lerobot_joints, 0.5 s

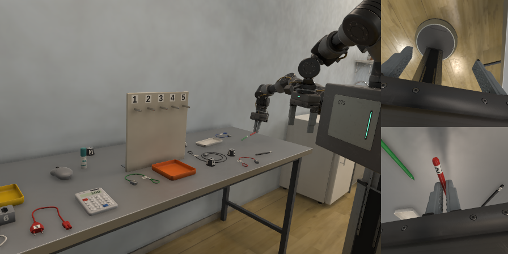R joints 50 107 -95 51 -59 53 1, 91 -829 85, 23 21 -95, -68 74 0, 8. L joints 135 -3 -92 116 -62 38 -141, 314 -38 305, 0 0 -100, 0 -100 0, 110. Torso joints 739. Base. Camera 930 842 503, -22 -95 -23, -98 21 7
{"right_j1.pos": 49.7, "right_j2.pos": 106.8, "right_j3.pos": -95.1, "right_j4.pos": 50.7, "right_j5.pos": -59.4, "right_j6.pos": 53.2, "right_j7.pos": 0.8, "right_grip.pos": 7, "left_j1.pos": 135.5, "left_j2.pos": -3.2, "left_j3.pos": -91.7, "left_j4.pos": 116.4, "left_j5.pos": -62.2, "left_j6.pos": 37.7, "left_j7.pos": -141.4, "left_grip.pos": 100, "t1.pos": 739.0, "forward.pos": 0.0, "left.pos": 0.0, "turn_left.pos": 0.0}

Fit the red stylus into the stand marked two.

{"right_j1.pos": 33.4, "right_j2.pos": 110.7, "right_j3.pos": -89.8, "right_j4.pos": 51.4, "right_j5.pos": -52.5, "right_j6.pos": 46.6, "right_j7.pos": -15.7, "right_grip.pos": 0, "left_j1.pos": 135.5, "left_j2.pos": -3.1, "left_j3.pos": -91.6, "left_j4.pos": 116.5, "left_j5.pos": -62.1, "left_j6.pos": 37.6, "left_j7.pos": -141.3, "left_grip.pos": 100, "t1.pos": 739.0, "forward.pos": -0.1, "left.pos": 0.0, "turn_left.pos": 0.0}
